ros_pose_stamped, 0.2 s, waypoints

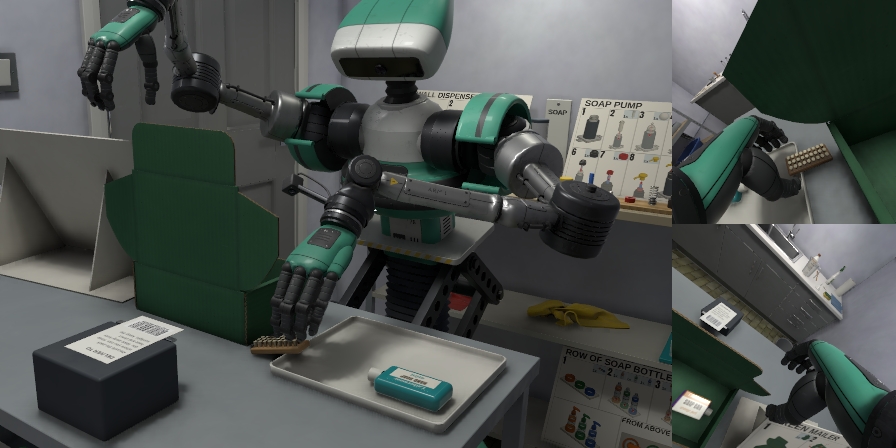R 621 -156 335, -5 -4 -100, 100 3 -5, 64, tips 15 8 125, 21 87 125, 4 87 125, -12 87 122, -27 88 110. L 614 167 55, 15 -7 -99, -97 -19 -14, 56, tips 15 -11 124, 21 -82 126, 4 -83 125, -12 -83 121, -28 -85 109. Base. Camera 1253 696 408, -78 -57 -25, -59 81 2
right_pose: {position: {x: 0.6211, y: -0.1556, z: 0.3350}, orientation: {x: -0.696, y: -0.718, z: 0.030, w: 0.005}}
right_gripper: {position: 0.0643}
right_thumb: {thumb_x: 0.0149, thumb_y: 0.0075, thumb_z: 0.1246}
right_index: {index_x: 0.0210, index_y: 0.0868, index_z: 0.1254}
right_middle: {middle_x: 0.0041, middle_y: 0.0869, middle_z: 0.1254}
right_ring: {ring_x: -0.0124, ring_y: 0.0874, ring_z: 0.1217}
right_little: {little_x: -0.0273, little_y: 0.0876, little_z: 0.1097}
left_pose: {position: {x: 0.6142, y: 0.1672, z: 0.0552}, orientation: {x: -0.765, y: 0.638, z: -0.084, w: 0.021}}
left_gripper: {position: 0.0562}
left_thumb: {thumb_x: 0.0149, thumb_y: -0.0112, thumb_z: 0.1243}
left_index: {index_x: 0.0212, index_y: -0.0821, index_z: 0.1256}
left_middle: {middle_x: 0.0037, middle_y: -0.0826, middle_z: 0.1251}
left_ring: {ring_x: -0.0124, ring_y: -0.0828, ring_z: 0.1214}
left_little: {little_x: -0.0277, little_y: -0.0848, little_z: 0.1094}
base: {forward: 0.0000, left: 0.0000, turn_left: 0.000}

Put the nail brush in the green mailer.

right_pose: {position: {x: 0.6213, y: -0.1557, z: 0.3348}, orientation: {x: -0.696, y: -0.718, z: 0.030, w: 0.005}}
right_gripper: {position: 0.0646}
right_thumb: {thumb_x: 0.0151, thumb_y: 0.0072, thumb_z: 0.1246}
right_index: {index_x: 0.0210, index_y: 0.0869, index_z: 0.1252}
right_middle: {middle_x: 0.0040, middle_y: 0.0867, middle_z: 0.1253}
right_little: {little_x: -0.0277, little_y: 0.0899, little_z: 0.1088}
left_pose: {position: {x: 0.6144, y: 0.1622, z: 0.0497}, orientation: {x: -0.765, y: 0.638, z: -0.084, w: 0.021}}
left_gripper: {position: 0.0484}
left_thumb: {thumb_x: 0.0149, thumb_y: -0.0172, thumb_z: 0.1243}
left_index: {index_x: 0.0212, index_y: -0.0771, index_z: 0.1256}
left_middle: {middle_x: 0.0037, middle_y: -0.0776, middle_z: 0.1251}
left_ring: {ring_x: -0.0124, ring_y: -0.0778, ring_z: 0.1214}
left_little: {little_x: -0.0277, little_y: -0.0808, little_z: 0.1094}
